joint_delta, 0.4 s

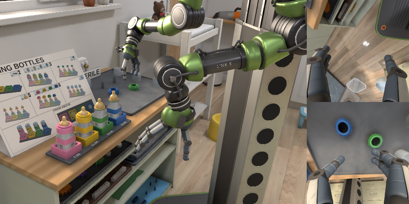R joints 62 -4 84 35 -97 64, 283 -472 108, -1 -1 -100, -61 -80 2, 64, tips 0 -41 145, 12 40 146, -12 40 147. L joints 0 -29 107 0 -100 0, 258 219 119, 30 0 -95, -95 0 -30, 126, tips 0 75 145, 12 -74 147, -12 -74 147. Torso joints 784. Base. Camera 429 911 592, -18 -89 -41, -98 17 5

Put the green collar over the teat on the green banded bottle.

R585589347479509409501t500500500i500501500m500500500 B500500500
